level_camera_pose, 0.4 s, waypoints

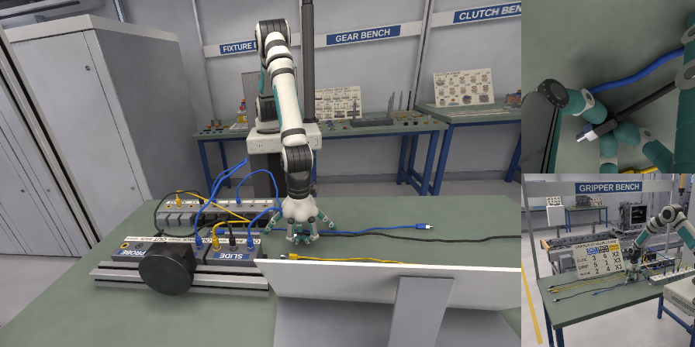R 68 470 559, 0 100 1, -3 1 -100, 12, tips 0 -16 133, 103 -33 138, 7 11 132, -7 11 132, -103 -33 138. Base. Camera 473, -4 41 91, 99 11 0
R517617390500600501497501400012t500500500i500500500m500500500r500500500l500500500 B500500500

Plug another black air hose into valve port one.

R525613394500600500492500400000t500512491i496501503m494491493r505491493l510503506
